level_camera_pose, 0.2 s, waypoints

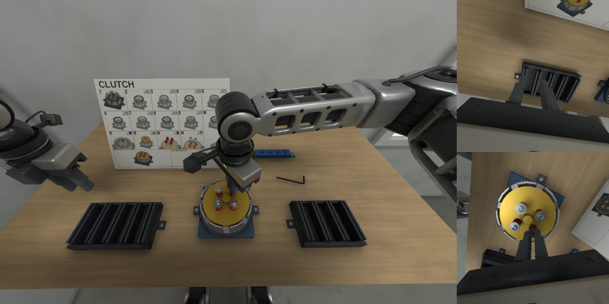R 12 344 201, 0 100 1, -59 -1 81, 9. L -360 323 191, 0 100 0, 100 0 0, 30. Base. Head 0 47. Camera 1305, 0 73 68, 100 0 0
R503586300500600501441499581009 L410581298500600500600500500030 B500500500 E500500

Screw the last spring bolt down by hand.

R503586300500600500491500600000 E502499
